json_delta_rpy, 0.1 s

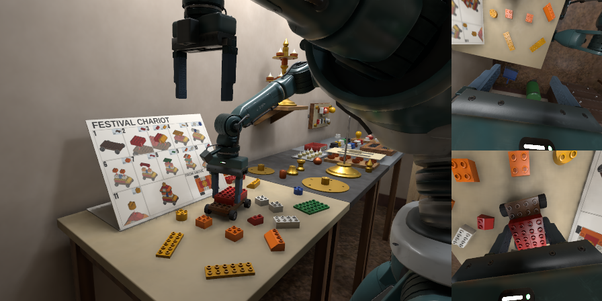R 447 4 51, -1 1 -100, 98 19 0, 62. L 324 233 344, 0 0 -100, -100 1 0, 103. Base. Camera -24 586 346, 62 -76 -21, -77 -64 3

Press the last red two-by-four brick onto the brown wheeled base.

{"right": {"grip": 0.68}}
